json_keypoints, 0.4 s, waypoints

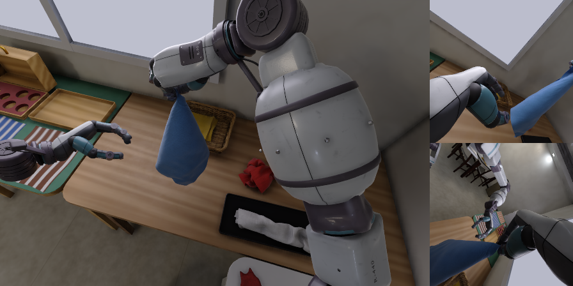R 733 37 456, 30 41 -86, -63 76 14, 0, tips 17 51 153, 30 62 155, 5 63 154. L 647 196 232, 34 -88 -33, -93 -35 -1, 42, tips 21 -27 153, 30 -90 155, 6 -89 155. Base. Camera 441 -191 777, 54 22 -81, 46 -89 7
{"right": {"points": [697.4, -11.8, 559.4, 739.6, 29.8, 454.6, 726.9, 45.0, 457.4], "thumb": [16.9, 51.1, 153.4], "index": [30.2, 61.8, 154.7], "middle": [5.3, 63.3, 154.2]}, "left": {"points": [606.6, 301.7, 272.1, 618.0, 184.9, 232.0, 676.2, 207.0, 232.5], "thumb": [21.4, -26.8, 153.3], "index": [29.6, -89.7, 154.9], "middle": [5.8, -89.3, 154.6]}, "base": [0.0, 0.0, 0.000]}

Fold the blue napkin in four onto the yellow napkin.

{"right": {"points": [678.8, 0.8, 548.5, 743.9, 36.1, 453.4, 733.2, 53.2, 454.6], "thumb": [23.1, 68.3, 147.6], "index": [29.1, 51.3, 150.7], "middle": [5.8, 59.5, 152.4]}, "left": {"points": [606.6, 301.5, 273.3, 617.6, 184.7, 233.1, 676.5, 207.1, 233.4], "thumb": [21.3, -26.0, 153.2], "index": [29.7, -90.2, 154.4], "middle": [5.8, -89.1, 154.6]}, "base": [0.9, 0.2, 0.000]}
